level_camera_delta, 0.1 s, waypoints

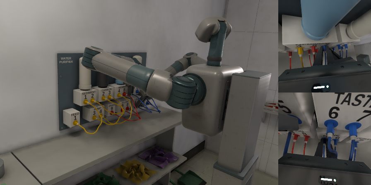R 18 482 1503, -47 81 35, 67 6 74, 12. L -34 370 1446, -7 80 59, 61 -44 66, 14. Camera 590, 2 25 97, 100 -6 0

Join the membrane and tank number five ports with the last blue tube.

R502504498500500500488 L502500498500499500486
